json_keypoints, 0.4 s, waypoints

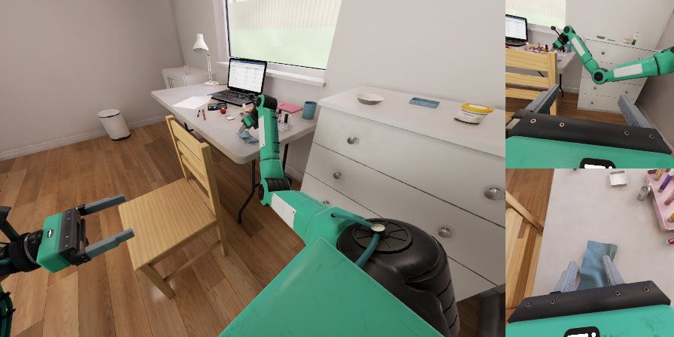R 780 -552 794, 66 7 -74, 12 -99 2, 49. L 496 22 852, -3 -100 -8, -100 3 -2, 110. Camera 121 -56 1178, 60 -50 -62, -64 -77 0
{"right": {"points": [700.0, -560.3, 883.8, 775.4, -517.8, 793.9, 783.9, -586.0, 795.0]}, "left": {"points": [499.6, 141.6, 861.6, 430.8, 24.2, 851.0, 560.7, 19.8, 853.0]}}

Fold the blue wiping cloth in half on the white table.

{"right": {"points": [720.4, -545.3, 871.6, 805.1, -532.8, 785.3, 809.9, -569.5, 793.1]}, "left": {"points": [499.5, 141.6, 861.5, 430.7, 24.2, 850.9, 560.6, 19.9, 853.1]}}
